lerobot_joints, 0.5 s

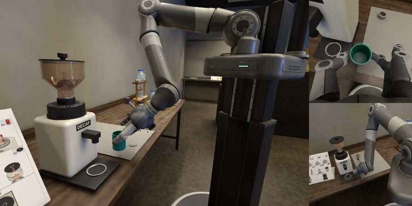R joints 53 73 27 133 42 -85 87, 481 -221 100, 53 -47 -70, -66 -76 2, 52, tips 0 -38 176, 30 102 174, 0 36 178, -30 98 176. Torso joints 913. Base. Camera 712 381 388, -54 -81 -21, -84 55 3
{"j1.pos": 52.7, "j2.pos": 72.5, "j3.pos": 27.5, "j4.pos": 132.6, "j5.pos": 42.5, "j6.pos": -85.2, "j7.pos": 87.2, "grip.pos": 34, "thumb_x.pos": 0.0, "thumb_y.pos": -38.4, "thumb_z.pos": 175.6, "index_x.pos": 30.3, "index_y.pos": 101.9, "index_z.pos": 174.0, "middle_x.pos": 0.0, "middle_y.pos": 36.5, "middle_z.pos": 177.9, "ring_x.pos": -30.3, "ring_y.pos": 98.0, "ring_z.pos": 175.6, "t1.pos": 913.4, "forward.pos": 0.0, "left.pos": 0.0, "turn_left.pos": 0.0}

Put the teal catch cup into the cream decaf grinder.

{"j1.pos": 41.4, "j2.pos": 77.1, "j3.pos": 35.2, "j4.pos": 125.0, "j5.pos": 55.9, "j6.pos": -88.8, "j7.pos": 85.1, "grip.pos": 24, "thumb_x.pos": 0.0, "thumb_y.pos": -26.4, "thumb_z.pos": 172.7, "index_x.pos": 30.3, "index_y.pos": 107.9, "index_z.pos": 169.7, "middle_x.pos": 0.0, "middle_y.pos": 18.2, "middle_z.pos": 173.7, "ring_x.pos": -30.3, "ring_y.pos": 97.9, "ring_z.pos": 175.7, "t1.pos": 913.8, "forward.pos": 0.1, "left.pos": 0.0, "turn_left.pos": 0.0}
